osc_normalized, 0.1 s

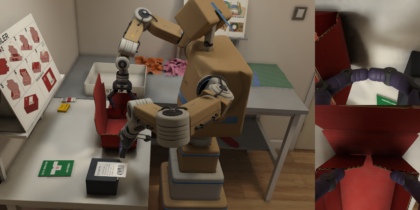R 385 -110 879, 1 7 -100, -100 -1 -1, 66, tips 0 -42 142, 0 41 142. L 370 216 880, 27 -40 -88, 0 91 -41, 0, tips 0 8 130, 0 -5 131. Base. Camera 298 1190 1680, -6 -85 -52, -100 3 6

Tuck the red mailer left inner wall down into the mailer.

[0.000, 0.000, 0.000, 0.000, 0.000, 0.000, -0.17, 0.000, 0.000, 0.000, 0.000, 0.000, 0.000, 0.001, -0.074, 0.003, -0.100, -0.002, -0.003, 1.00, 0.000, 0.011, 0.003, 0.000, -0.027, 0.005, 0.000, 0.000, 0.000]
